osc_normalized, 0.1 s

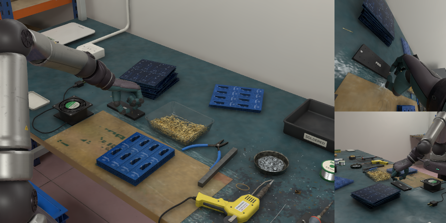R 613 202 19, 2 -35 -94, 99 -14 7, 4, tips 17 34 106, 18 61 108, 6 44 74, -10 41 66, -21 39 59. Base. Camera -263 -746 821, 63 57 -53, 67 -74 -1

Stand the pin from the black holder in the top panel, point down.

[0.000, 0.000, 0.000, 0.000, 0.000, 0.000, 0.93, 0.000, 0.000, 0.000, 0.000, 0.000, 0.000, 0.000, 0.000, 0.000, 0.000, 0.000, 0.000, 0.000, 0.000, 0.000, 0.000, 0.000, 0.000]
